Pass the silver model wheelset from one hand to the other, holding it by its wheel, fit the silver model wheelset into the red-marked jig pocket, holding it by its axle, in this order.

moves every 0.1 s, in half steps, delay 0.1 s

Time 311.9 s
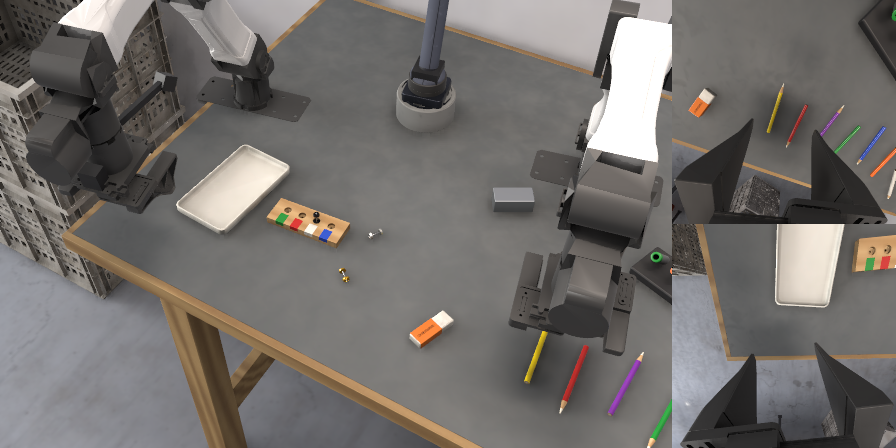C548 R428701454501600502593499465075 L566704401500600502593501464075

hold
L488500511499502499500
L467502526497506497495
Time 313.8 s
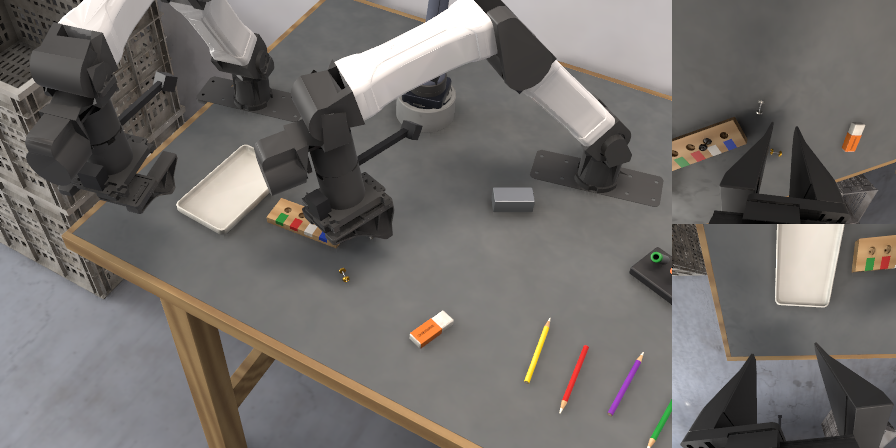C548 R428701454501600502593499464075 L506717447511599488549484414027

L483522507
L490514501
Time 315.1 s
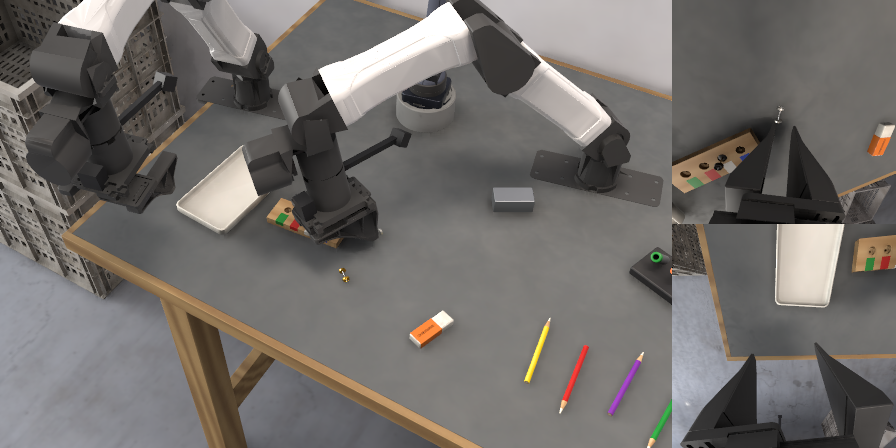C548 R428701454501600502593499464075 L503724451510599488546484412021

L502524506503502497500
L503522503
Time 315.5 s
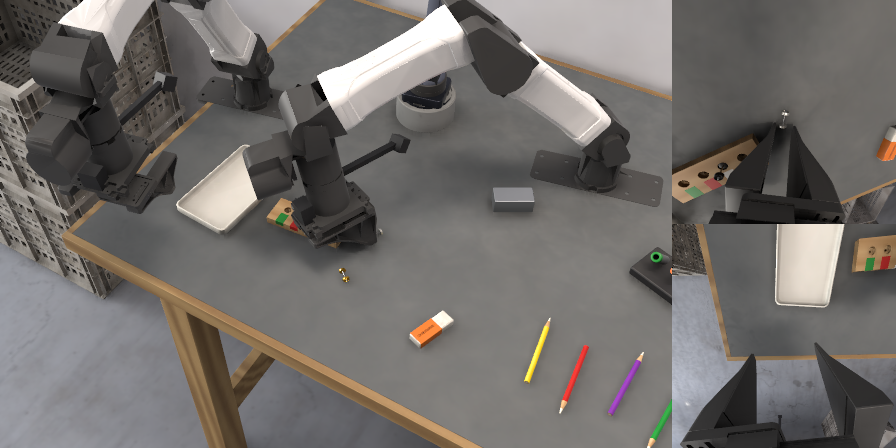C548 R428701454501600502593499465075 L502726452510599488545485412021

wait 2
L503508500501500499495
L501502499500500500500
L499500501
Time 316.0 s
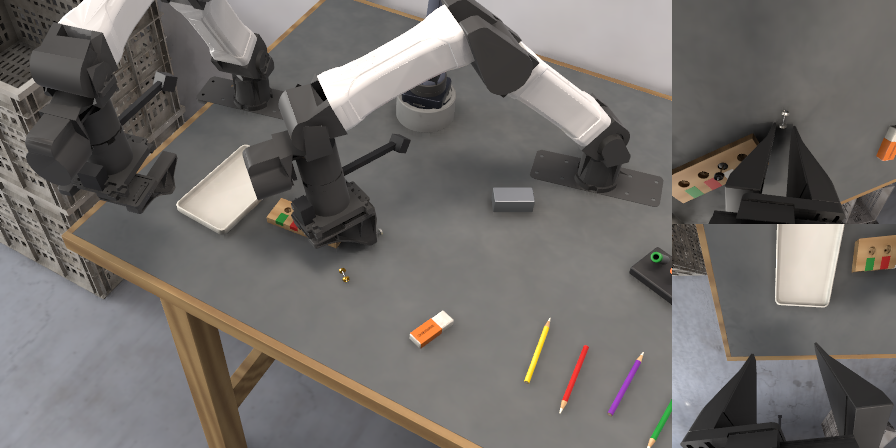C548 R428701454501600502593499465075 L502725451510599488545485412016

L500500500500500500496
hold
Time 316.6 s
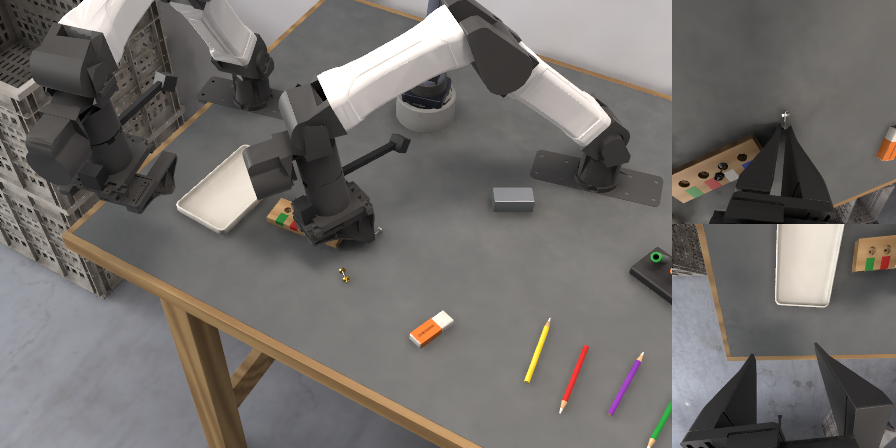C548 R428701454501600502593499465075 L502725451510599488545485412009

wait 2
R514494501499506496500 L497484503498504507500
R530490500499514493495 L496468504496508514500
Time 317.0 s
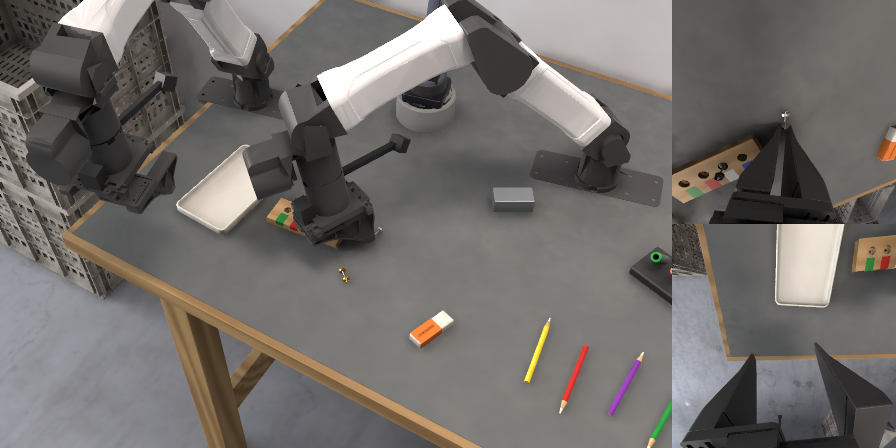C548 R428701454502600502593499464075 L502725451510599488545485412009

R543484500496522490500 L496458504494512527500
R551482497495526488491 L494458505494516535500
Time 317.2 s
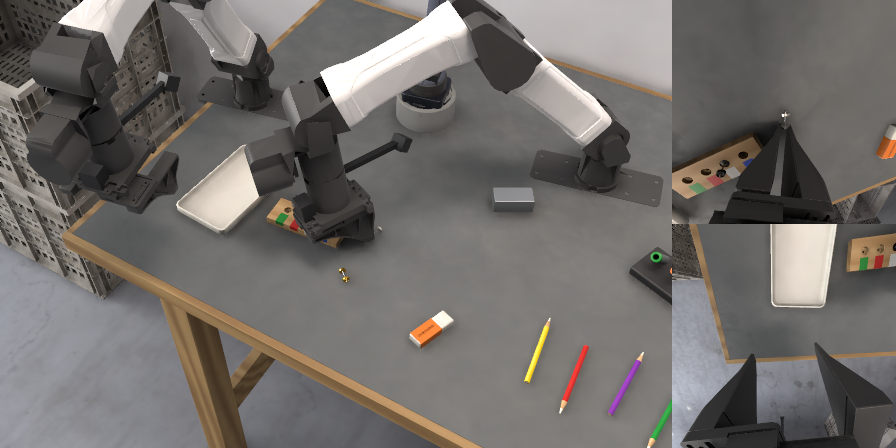C548 R431700453505600502591497459070 L502723451505599486544486411009

R555480496497528487500 L494458505493518541500
R554482495497528487490 L493462504492518539500
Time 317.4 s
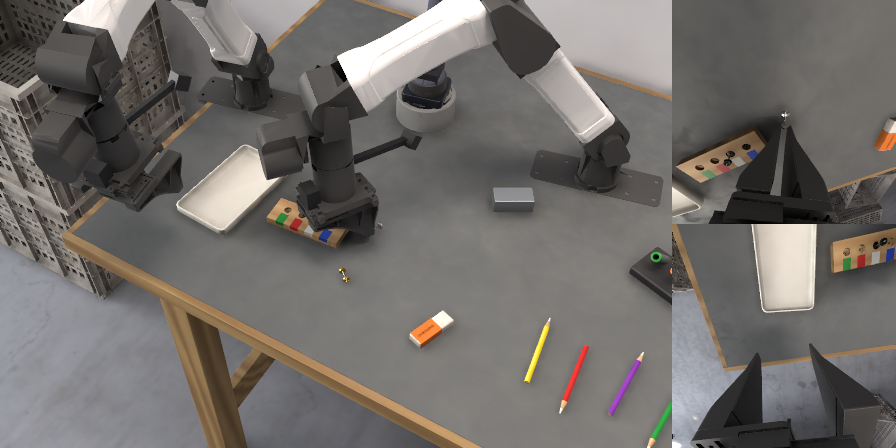C548 R436699453509600500586492450062 L501719451491598484541489409009

R554484495498528486500 L494464500493516538500
R553484496498528486489 L495466497493516538500
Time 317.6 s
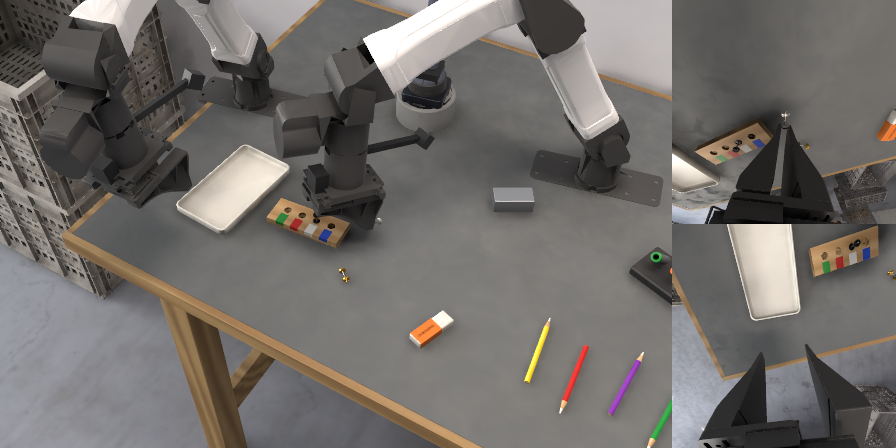C548 R441698452513599498581488442052 L501716451478596481537491408009

R551484495498528486500 L496466501493518538500
R553486496500528484489 L496466501492518539500
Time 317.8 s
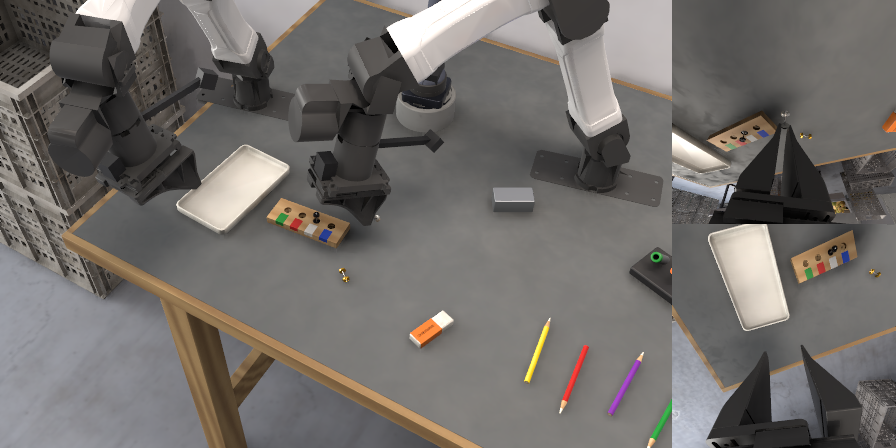C548 R446697452517598497574485435041 L500713451465592481533493406009

R550486496500528484500 L496466498492516539500
R548486497502528485478 L493466498493516538500
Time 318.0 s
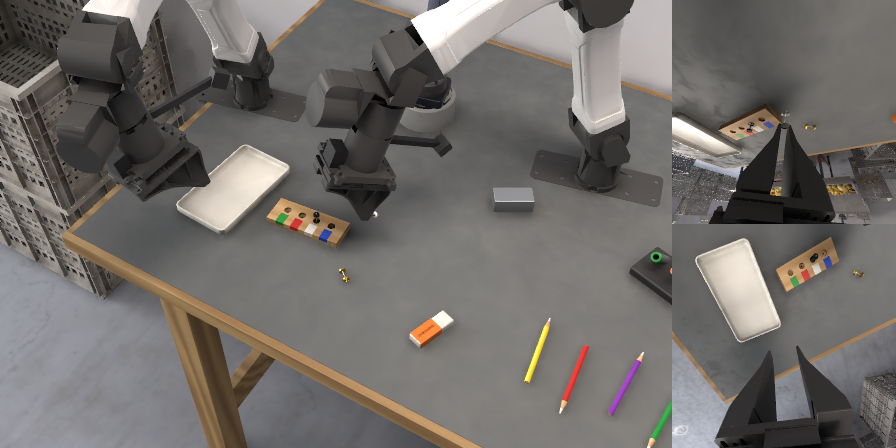C548 R450696451522597496566482428030 L499710451452586481528494404009

R548486497502526485500 L494468500492516536500
R548488497502526485500 L493468501491516538500
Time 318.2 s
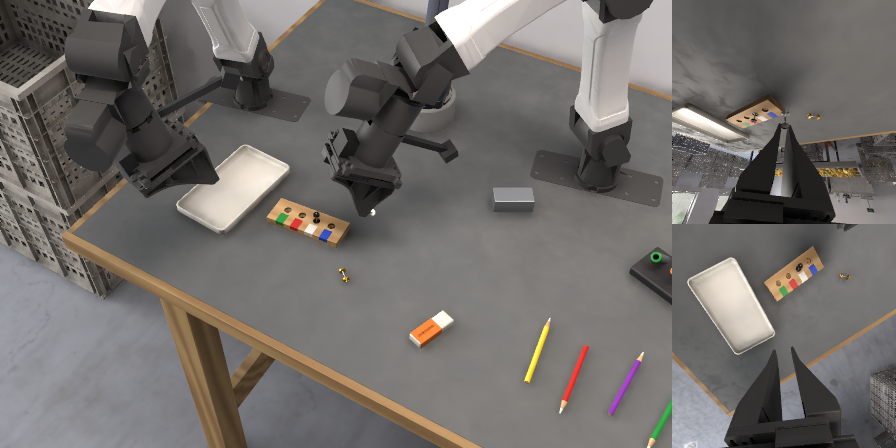C548 R456695451528596495556479420006 L498706451438576481523495403009

R548488497504526483500 L496468501492518539500
R547488496505526485500 L494466500492518539500
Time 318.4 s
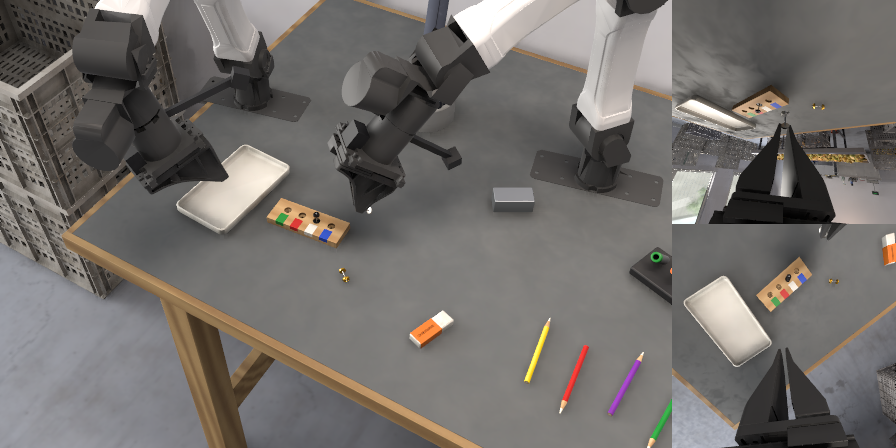C548 R459695451531595494550478416006 L498704451431570482520494402009

R547488496507526483500 L494468500492518539500
R547490496507526483500 L493468501492518539500
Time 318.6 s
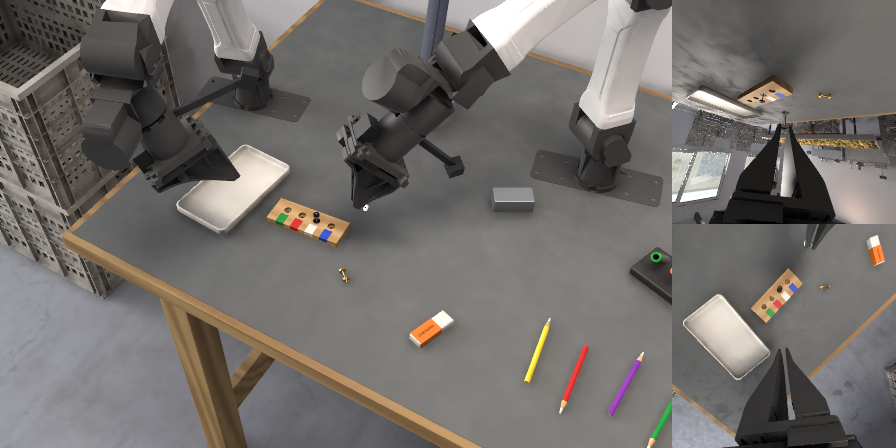C548 R463694450535593494541479411006 L497701451421560484515494401009

R546490497507526483500 L494470500492516536500
R543490497510524484500 L494468500492516536500
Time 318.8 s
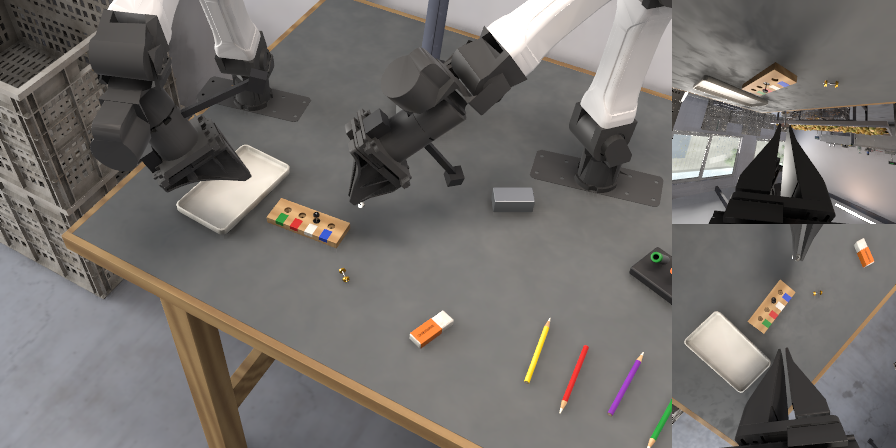C548 R467693449540591493531479407006 L496698451414549488510492401009

R543490497510524484500 L493468501492518539500
R544490496510524484500 L494470502492518539500
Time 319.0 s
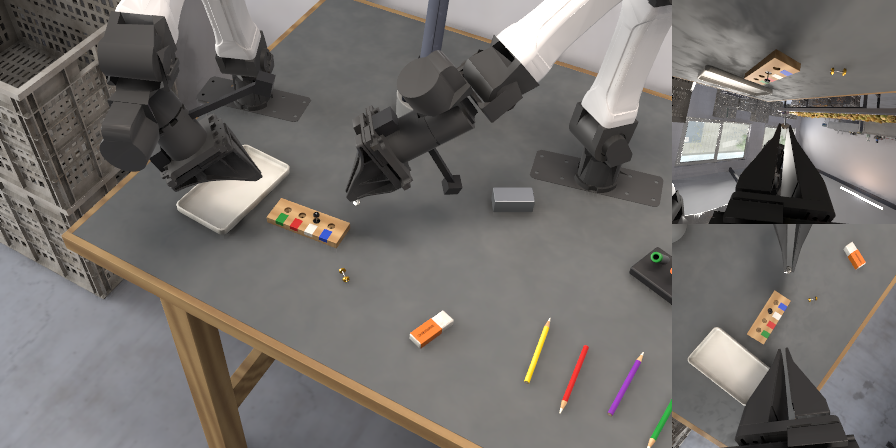C548 R471693449544590493522482404006 L495696451408538491506491401009

R543490497511524482500 L493478504492518536500
R538490498511522482500 L493482504494516535500
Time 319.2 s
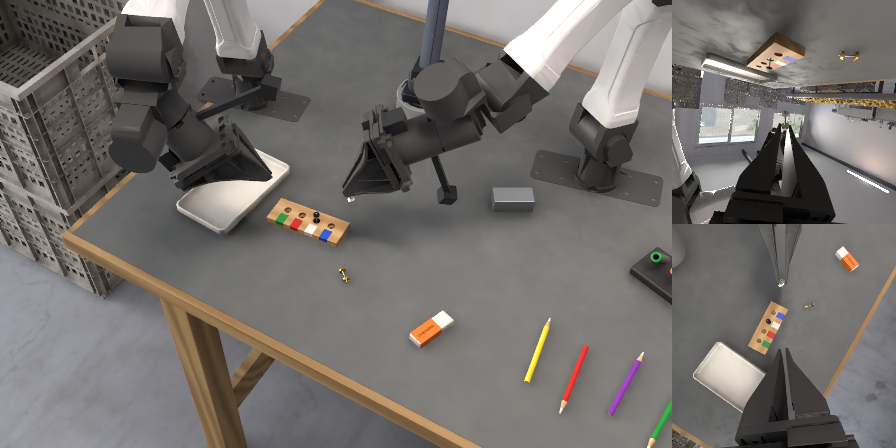C548 R475693449548587493513485402006 L495693451403525496501488401009

R540492500514522482500 L494484502494516535500
R540492500514522482500 L496486504495516534500
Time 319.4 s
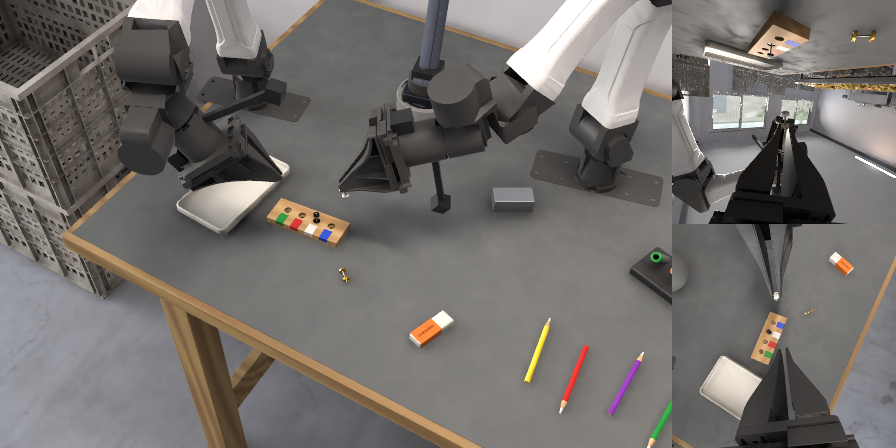C548 R479692448552585493504489401006 L494690451401513500498485401009

R536492498511518485500 L497488503497516530500
R528492499509514489500 L500492503497512524500
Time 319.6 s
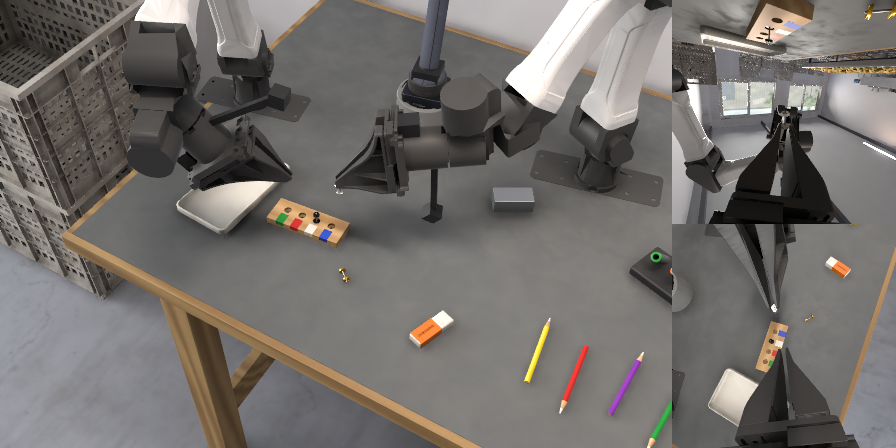C548 R482692448556582493496495400006 L493689451400501505495482402009

R521492500506510492500 L501494501498508515500
R515494502505506493500 L500498503499506511500
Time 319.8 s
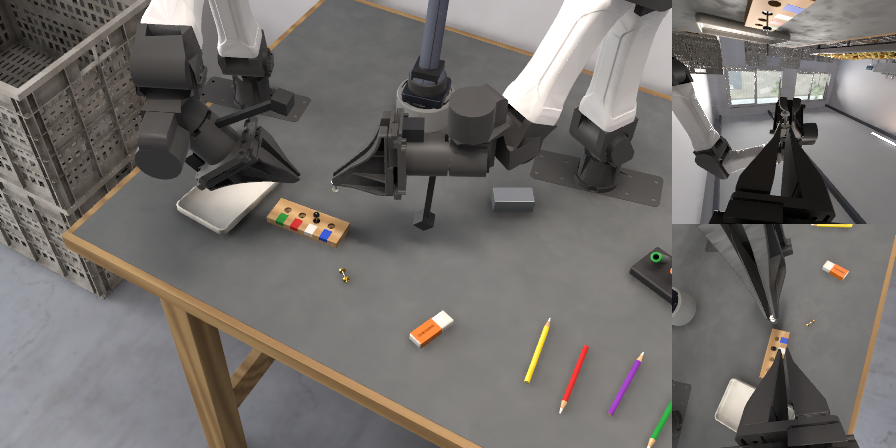C548 R484692447558581494492498400006 L493687451401493509493480402009

hold
hold
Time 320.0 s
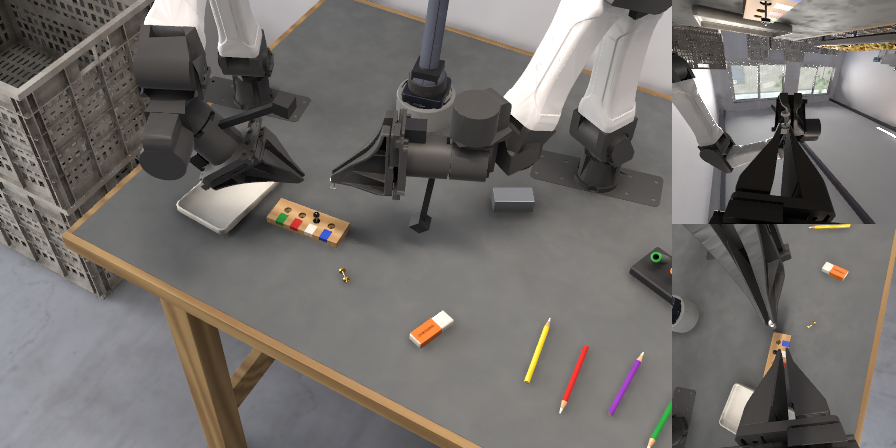C548 R485692447559580494490500401006 L492686452401490511492479403009

hold
R510498505499500496500
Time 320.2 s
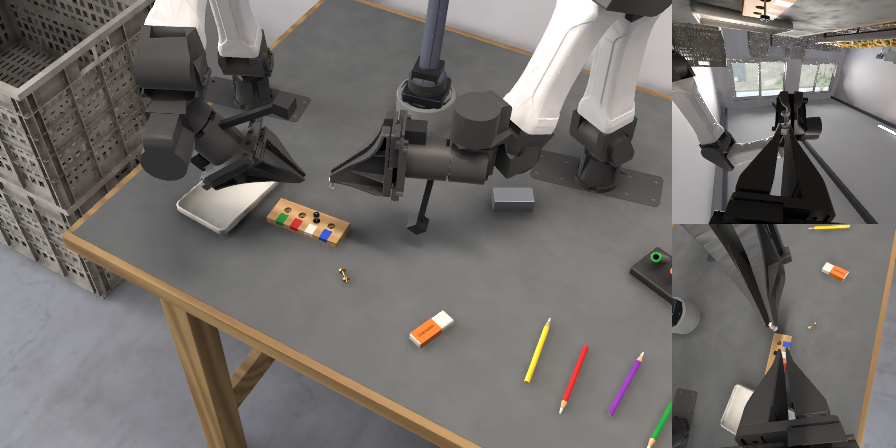C548 R485692447559580494490500401006 L492686452401490511492479403009

R514504507
R519512510499500493500
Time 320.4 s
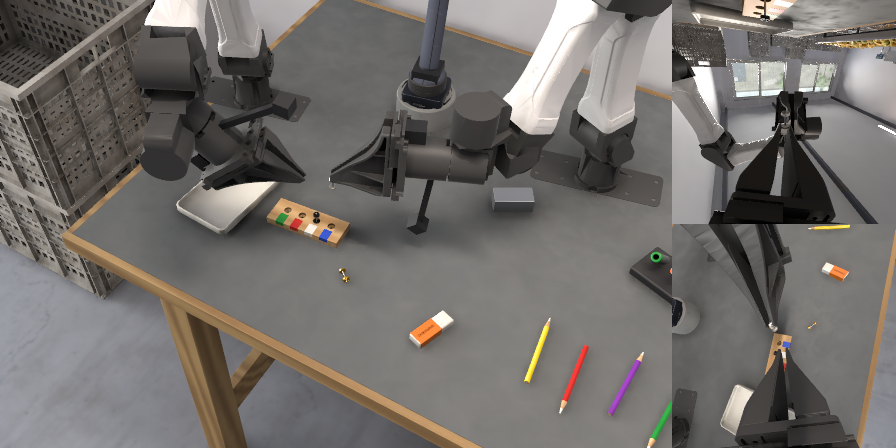C548 R486693448560580494490501401006 L492686452401490511492479403009

R522512510498500491500
R526512512496502490500
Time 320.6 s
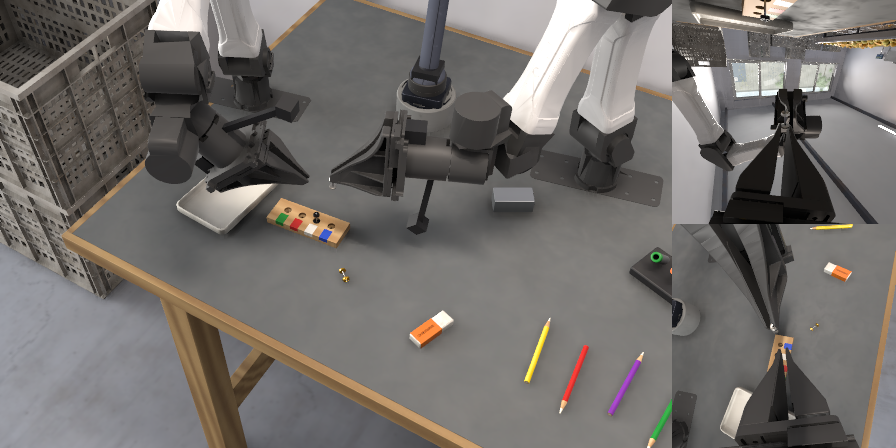C548 R488695449562578494490501401006 L492686452401490511492479403009

R528508510496502490500
R526504509
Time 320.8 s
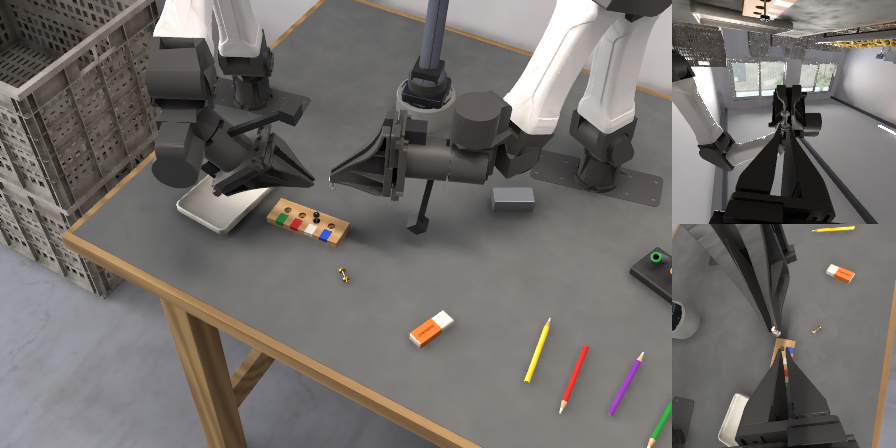C548 R490696449564577493489500401006 L492686452401490511492479403009

R521500506
R517496504497498497500
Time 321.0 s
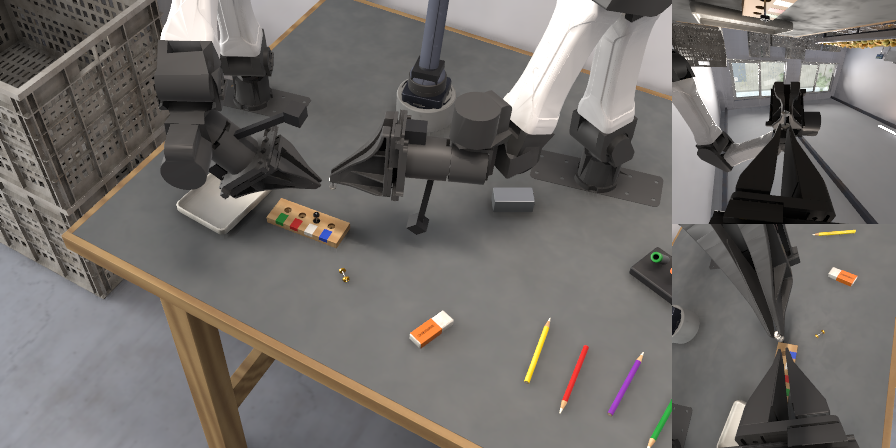C548 R492697450565576493489500401006 L492686452401490511492479403009

R514494504
hold
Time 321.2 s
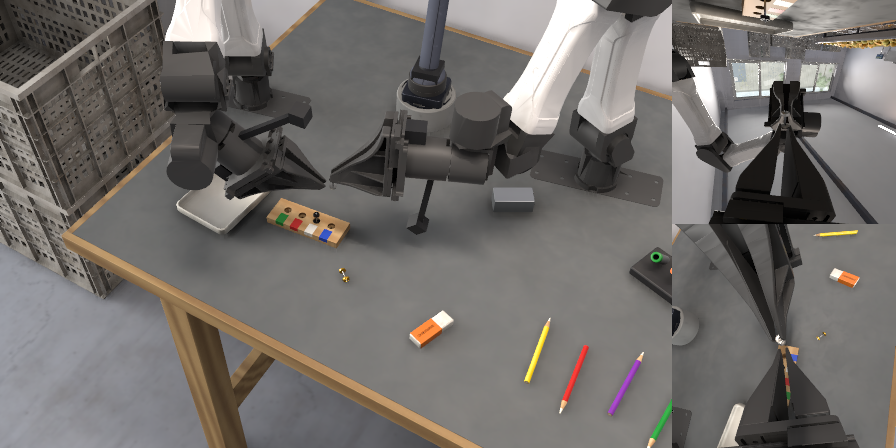C548 R493697450565576493489500401006 L492686452401490511492479403009

R507494502
hold
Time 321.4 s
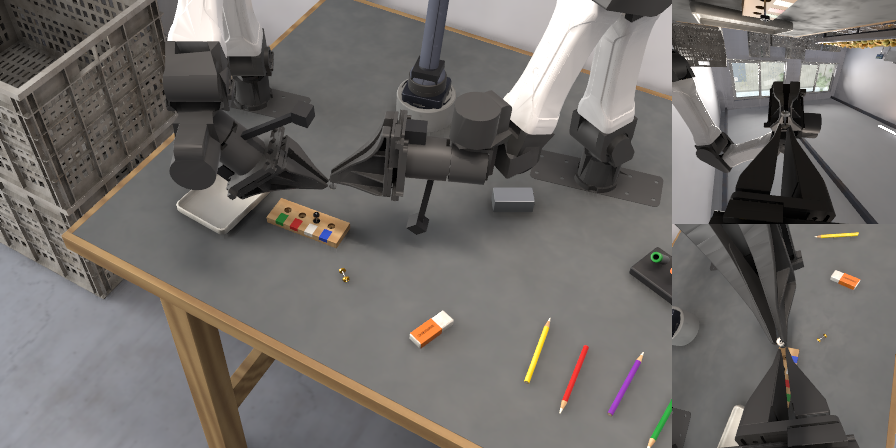C548 R493697450565576493489500401006 L492686452401490511492479403009

hold
R508494501
R510492499497498497500
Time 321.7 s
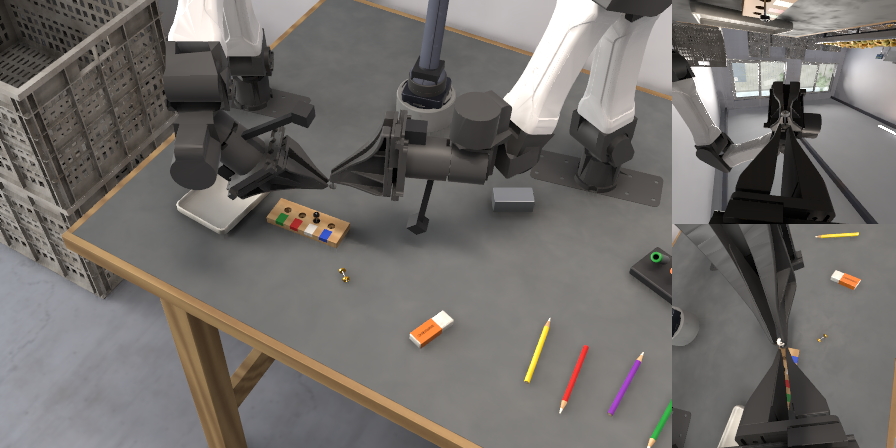C548 R493697450565576493489500401006 L492686452401490511492479403009

R510492499496498496500
R511494498495498497500
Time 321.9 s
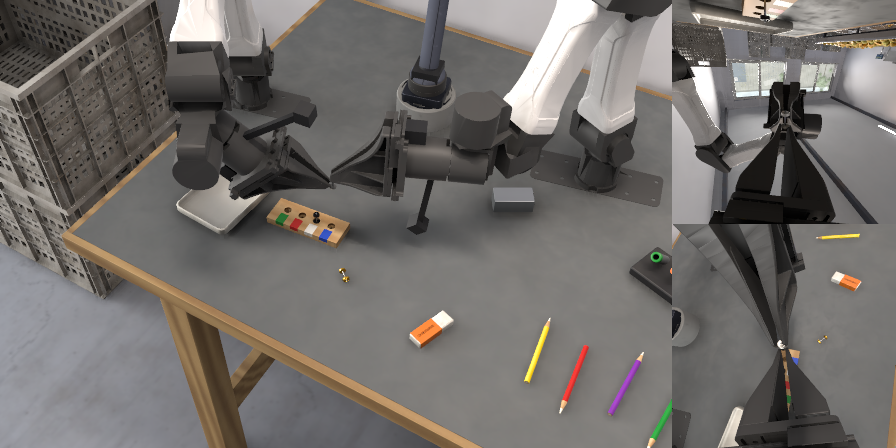C548 R494697450566575493490500401006 L492686452401490511492479403009

R511494498496496498500
R510496502
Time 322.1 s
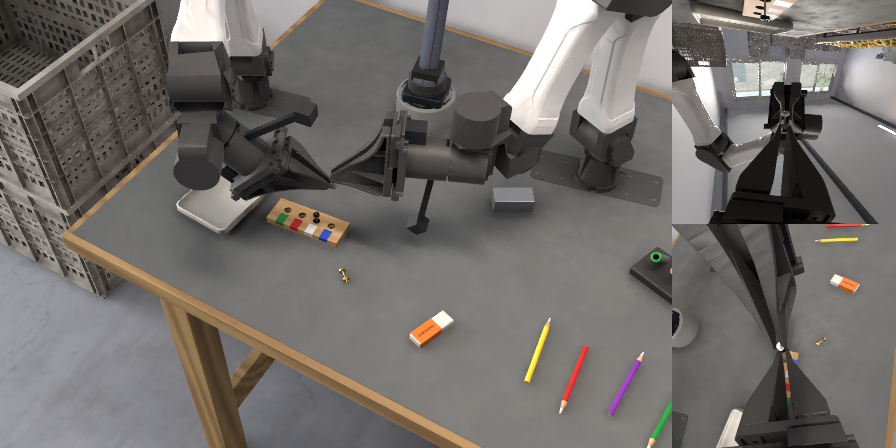C548 R495697450566575493491498400006 L492686452401490511492479403009

hold
R506494500
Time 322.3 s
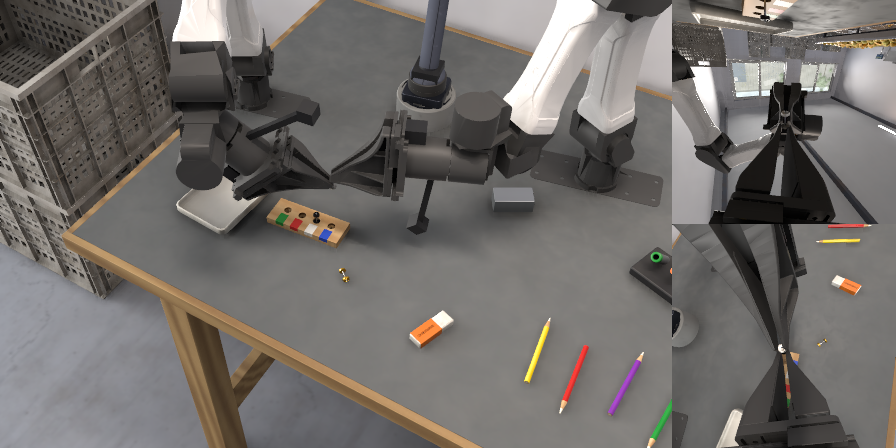C548 R495697450566575493491498400006 L492686452401490511492479403009

hold
hold
R506496500497498500497
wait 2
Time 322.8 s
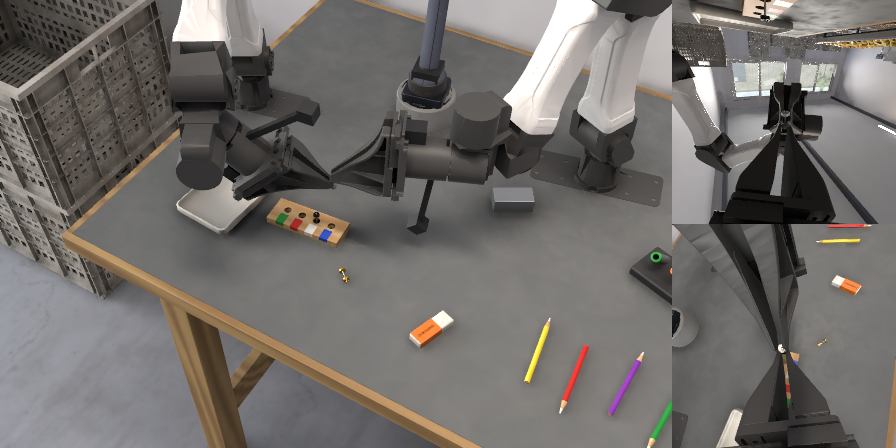C548 R495697450565575493491498400001 L492687452401490511492479403009

hold
hold
L503504500501502499509
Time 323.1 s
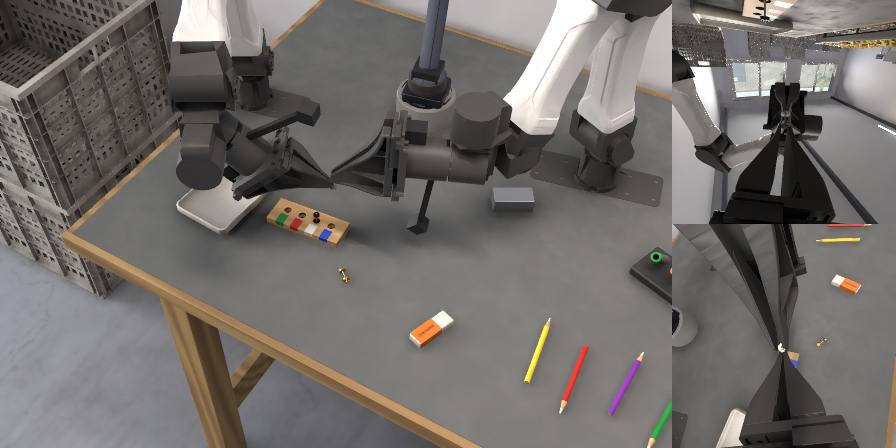C548 R495697450565575493491498400001 L492687452401490511492479403009

hold
hold
